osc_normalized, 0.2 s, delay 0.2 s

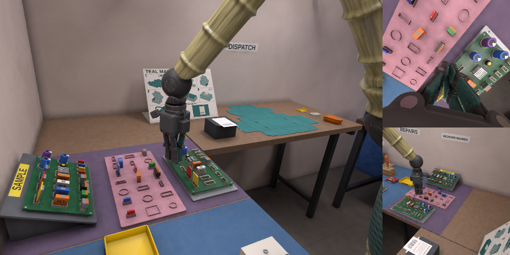R 680 -300 85, 0 0 -100, -68 -73 0, 4. Base. Camera 650 370 448, -3 -93 -37, -100 1 6

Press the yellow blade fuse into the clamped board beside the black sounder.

[-0.073, -0.095, -0.004, 0.000, 0.000, 0.230, 1.00, 0.000, 0.000, 0.000]
